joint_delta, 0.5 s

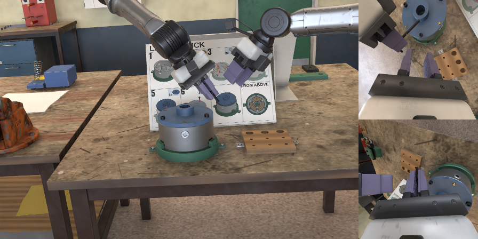R joints 78 26 -109 91 -69 45 2, 475 -18 194, -22 52 -83, 68 -52 -51, 5. L joints 58 38 -88 120 -131 50 -20, 412 24 222, 21 -58 -79, -91 17 -37, 30. Torso joints 518. Base. Camera 1381 438 499, -80 -49 -34, -50 86 -7

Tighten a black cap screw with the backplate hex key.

R628426319638208555734495 L375546589530491410732500 B500500500
